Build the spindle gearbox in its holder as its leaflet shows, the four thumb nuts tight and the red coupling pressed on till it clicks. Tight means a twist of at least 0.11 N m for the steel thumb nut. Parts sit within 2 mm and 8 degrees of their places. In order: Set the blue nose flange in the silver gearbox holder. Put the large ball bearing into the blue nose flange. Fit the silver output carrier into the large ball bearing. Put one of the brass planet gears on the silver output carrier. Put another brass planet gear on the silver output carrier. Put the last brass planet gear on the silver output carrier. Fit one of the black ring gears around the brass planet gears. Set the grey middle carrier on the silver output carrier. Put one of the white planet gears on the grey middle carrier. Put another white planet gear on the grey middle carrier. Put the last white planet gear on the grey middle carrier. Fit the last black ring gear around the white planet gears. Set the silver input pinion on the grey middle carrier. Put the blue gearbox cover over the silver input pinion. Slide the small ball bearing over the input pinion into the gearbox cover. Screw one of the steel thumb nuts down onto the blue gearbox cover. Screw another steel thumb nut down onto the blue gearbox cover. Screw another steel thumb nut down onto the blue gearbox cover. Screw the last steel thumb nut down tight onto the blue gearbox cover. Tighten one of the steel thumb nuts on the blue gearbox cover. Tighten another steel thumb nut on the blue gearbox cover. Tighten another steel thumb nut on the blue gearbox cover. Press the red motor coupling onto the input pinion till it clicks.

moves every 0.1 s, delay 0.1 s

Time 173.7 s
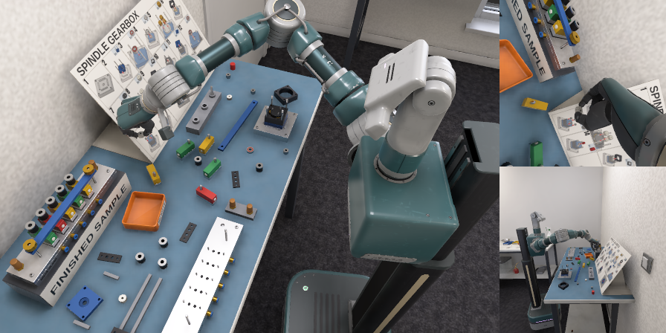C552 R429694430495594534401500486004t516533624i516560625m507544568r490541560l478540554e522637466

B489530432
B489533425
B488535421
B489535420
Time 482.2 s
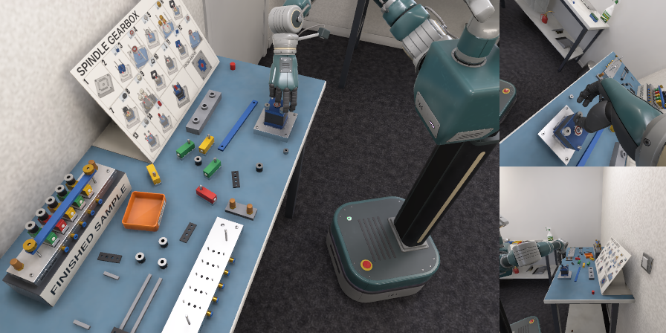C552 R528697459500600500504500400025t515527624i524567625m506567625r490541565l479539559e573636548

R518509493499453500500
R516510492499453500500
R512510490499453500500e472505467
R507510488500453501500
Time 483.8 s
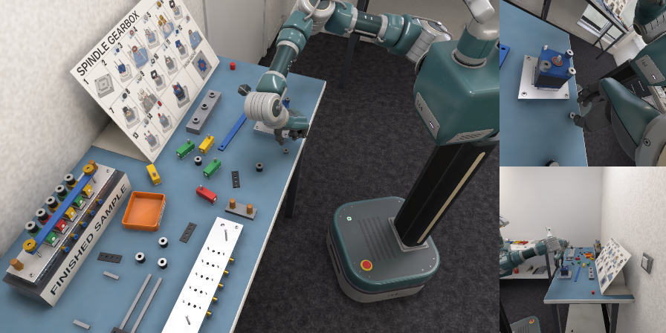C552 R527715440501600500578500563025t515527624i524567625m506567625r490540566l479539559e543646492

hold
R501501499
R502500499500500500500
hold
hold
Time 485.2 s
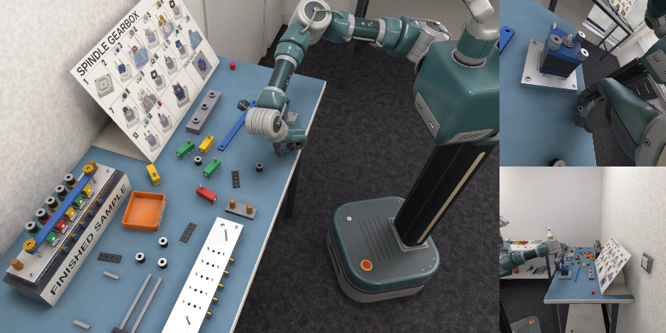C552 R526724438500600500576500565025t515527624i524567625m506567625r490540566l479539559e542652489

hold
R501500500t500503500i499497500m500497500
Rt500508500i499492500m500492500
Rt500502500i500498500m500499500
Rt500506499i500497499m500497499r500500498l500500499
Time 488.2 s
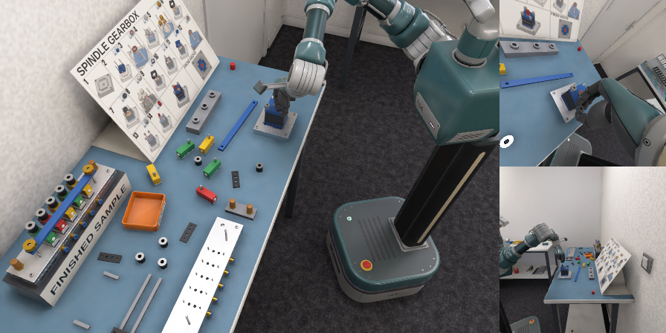C552 R523697453500600499470501596009t515535624i523559625m506559625r490542558l478542553e555622503

R497496520499448500500e517512563
R497497520499449500500e521518567
R496497520499449501500e527523568
R496497520499449501500e532528566
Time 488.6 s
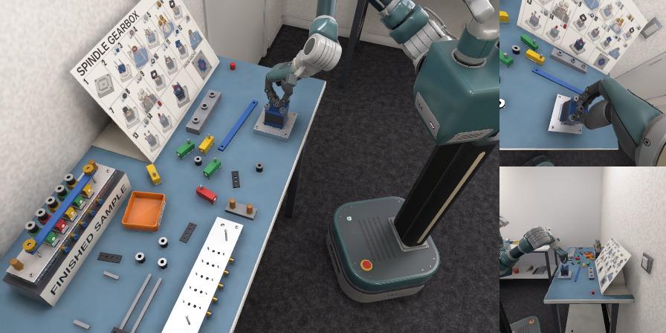C552 R520695462501600499415501553009t515535624i523559625m506559625r490542558l478542553e562626527

R496497519499451501500
R496498517499455501500
R496500515499460501500
R497502513499467500500
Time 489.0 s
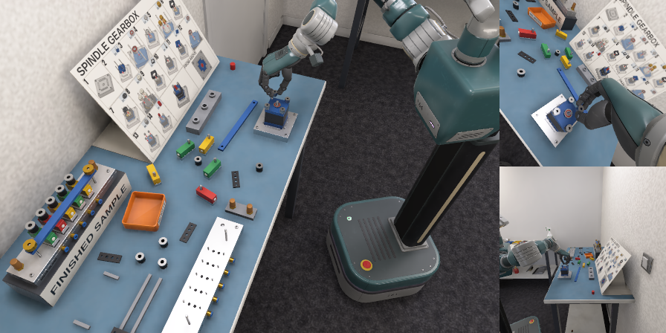C552 R518694470500600500401500489009t515535624i523559625m506559625r490542558l478542553e574637550

R498505510499473500500
R499508507499480500500
R499509504500488501500t500506498i500498500r499501499
R501508501500494500500
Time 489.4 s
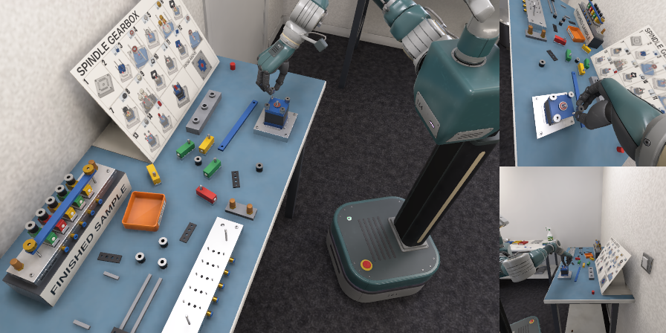C552 R517696475500600500413500451009t515535624i523559625m506559625r490542558l478542553e581646559

R501504500
hold
R501500500
hold
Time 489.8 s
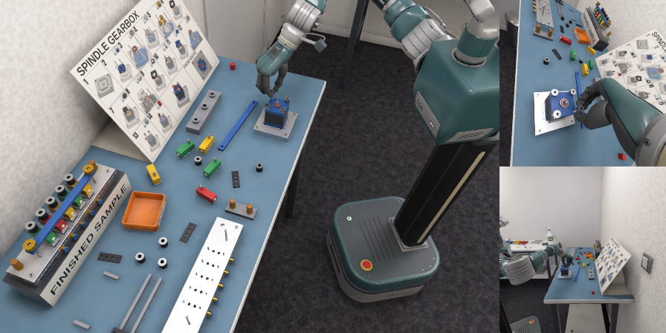C552 R516699476500600500415500447008t515536624i524559625m506559625r490542557l478542552e581648560

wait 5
R501499498
hold
hold
hold
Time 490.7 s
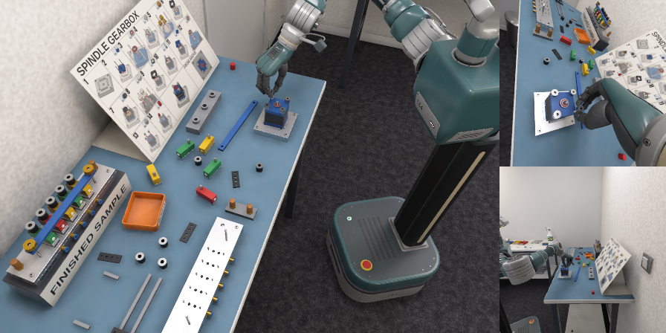C552 R516699476501600500415500447008t515536624i524559625m506559625r490542557l478542552e581648560

R502501499500500501500
R502502499499500502500
R502503499e504499502
R502503499e502498500
R502503499e501500500
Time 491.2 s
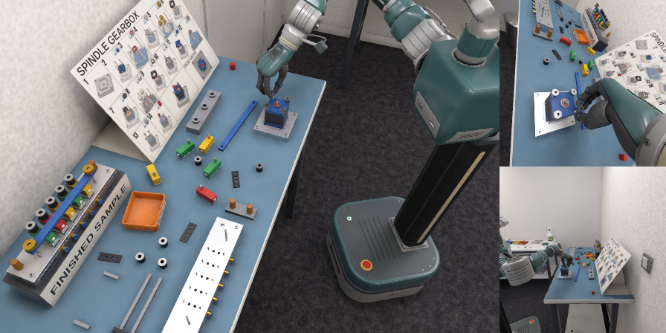C552 R517700476499600499415499447008t515536624i524559625m506559625r490542557l478542552e582648560

R502504499e500502500
Rt500504499i500497499e500502500
hold
R501502499
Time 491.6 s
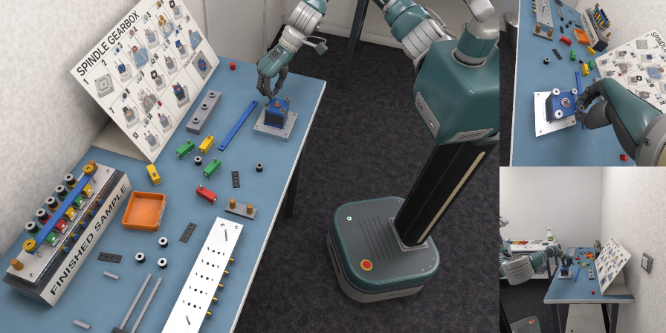C552 R517700475499600499415498447008t515537623i524559625m506559625r490542557l478542552e582648560

hold
hold
hold
hold
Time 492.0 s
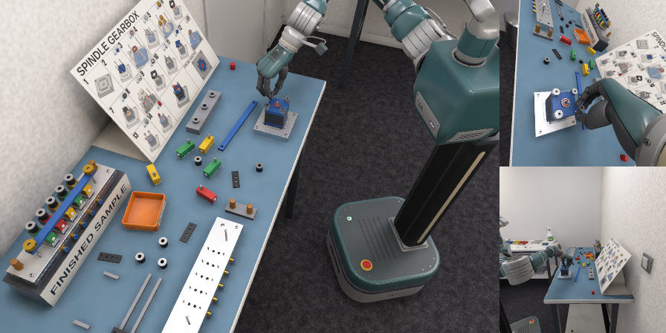C552 R517701475499600499415498447008t515536624i524559625m506559625r490542557l478542552e582648560

R502500500
R502498500
hold
R502499499
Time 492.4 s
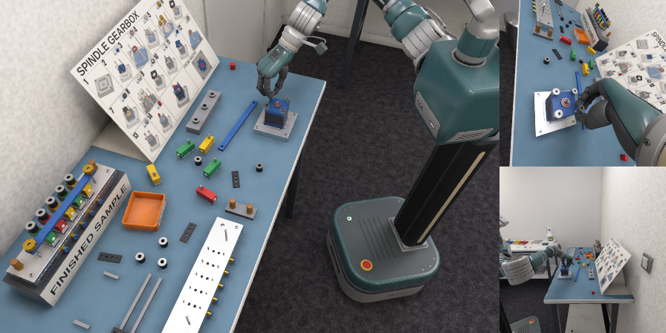C552 R517701476499600499415498447008t515536624i524559625m506559625r490542557l478542552e582648560

R502499499
hold
hold
hold
R502499500498500502500
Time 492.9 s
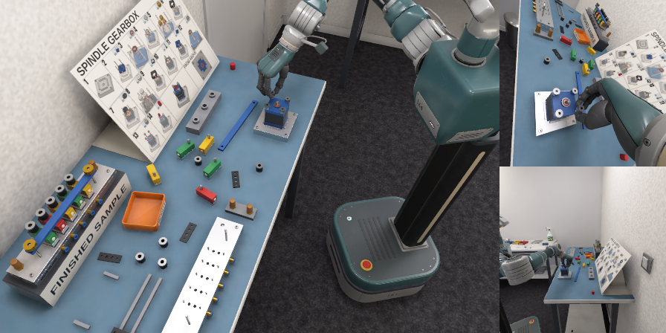C552 R517700476499600499415498447008t515536624i524559625m506559625r490542557l478542552e582648560

R503498500495500503500
R504498500493500504500
R503499500494500504500
R502500499496500503500t502505499i499497499
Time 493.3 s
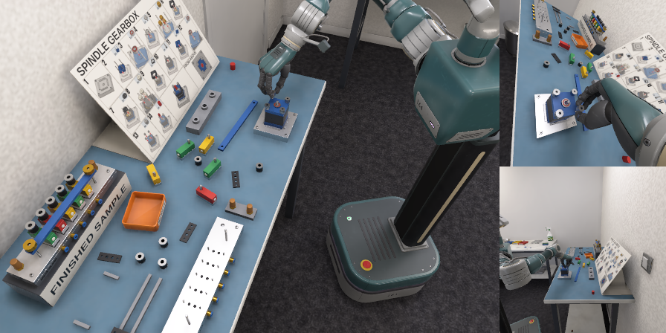C552 R518700476495600492416492447008t515536624i524559625m506559625r490542557l478542552e585651562

hold
R501499499499500501500
hold
Rt500503499i499498499m500499499l501499500
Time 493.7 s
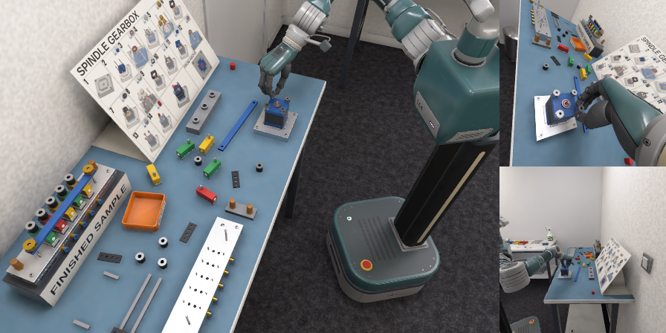C552 R517700476493599490416488447008t516536624i524559625m506558625r490542557l478542552e586652564

Rm500499500r500500501l501499501
Rr500499502
hold
hold
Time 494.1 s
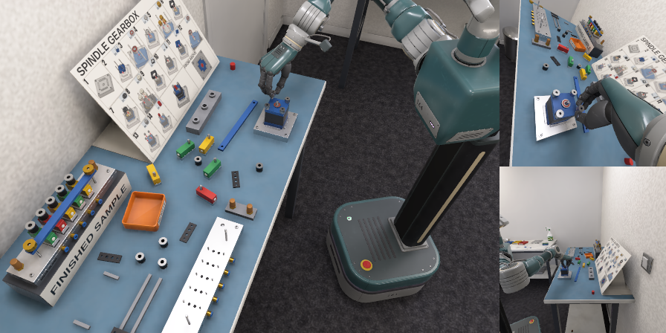C552 R518700476493599490416488447009t516535624i523559625m506559625r490542559l479541553e587653564

R500500499501500500500
R500501500503500499500
hold
R500500499502500500500
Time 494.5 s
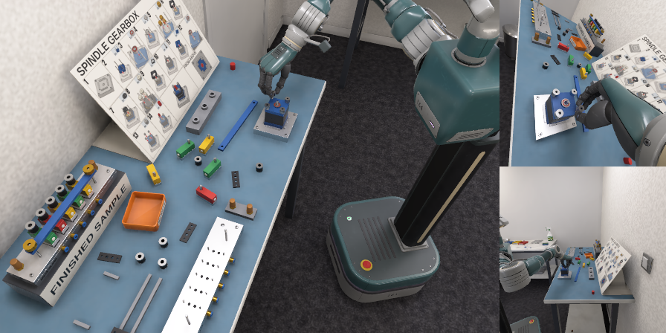C552 R517700476493599492416490447009t516535624i523559625m506559625r490541559l479541554e586652563

hold
hold
hold
Rt499503499i500498500l500500501
hold
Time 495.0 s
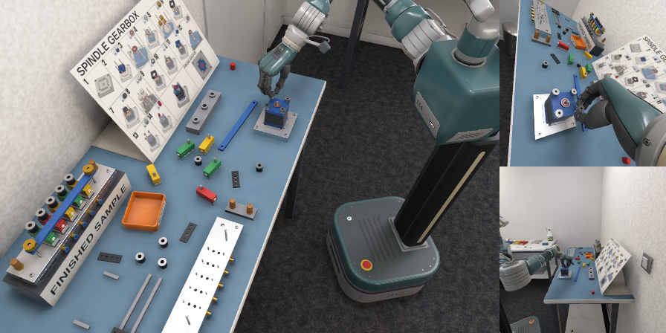C552 R517700476493600493416490447009t516535624i523559625m506559625r490541559l479541554e585652563

hold
R502499499502500500500
R502499499503500500500
R502500499
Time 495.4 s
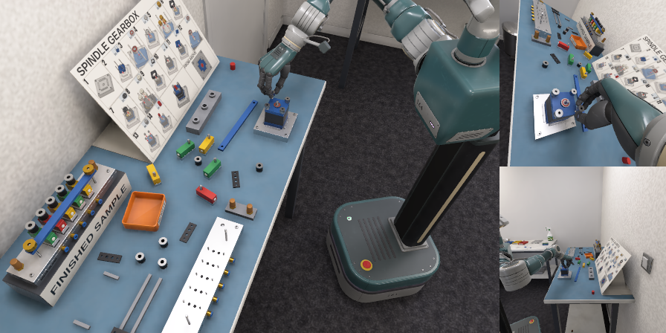C552 R517700476493600493416491447009t515535624i524559625m506559625r490541559l478541554e585651563

hold
R502501499t500504499m500498499l501500499
R501501499
R501501499
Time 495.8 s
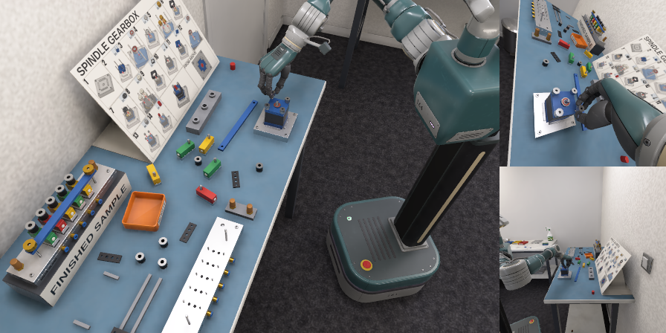C552 R517701476493600495416492447009t515535624i524559625m506559625r490541559l478541554e585651563

R501501499
hold
Rr500501499
hold
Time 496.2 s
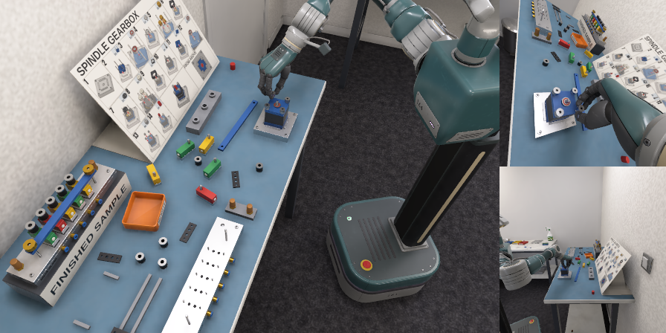C552 R517701476493600495416492447008t515535624i524559625m506559625r490541559l479541554e585651562

hold
R501501499t500505499
R501502499i499497499l500500499
R501503499r500500499
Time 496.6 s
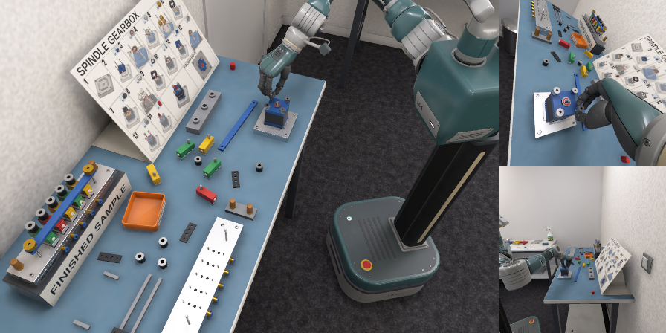C552 R517701476493600495416492447008t515536624i524559625m506559625r490542559l479541553e585651562

R501502499
R501502499
hold
Rt500503499i500498499r500500501
Rl501500501
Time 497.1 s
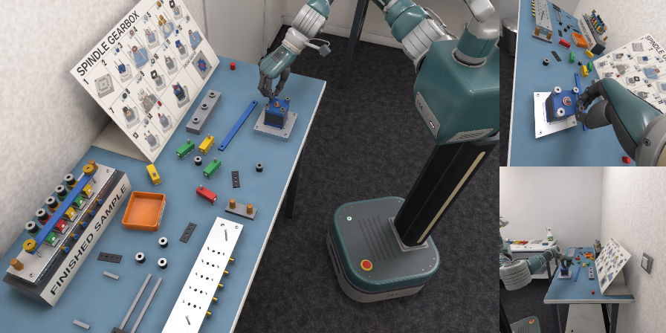C552 R517702476493600495416492447008t515536624i524559625m506559625r490542558l478541553e584651562

hold
Rt500505498
Rr500500499l500500499
Ri499497499
hold
Rl500501500
hold
R501500499501500499500t501508498i499496499m500496499r500501499l500501499
R501500499502500498500t501509498i499495499
R500499499503500497500r500501498
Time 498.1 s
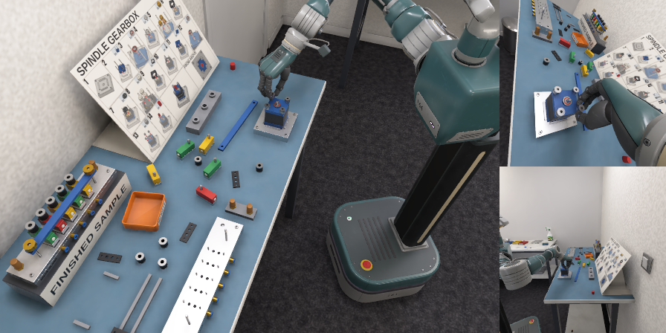C552 R517702476494600496416493447008t515536624i524559625m506558625r490543557l478542552e584651562

R500499499503500496500i499495498m499496498
R500499499502500496500
R500499499502500497500t501508497i499496498
R500500499501510499500t500506498i500497499m500498499
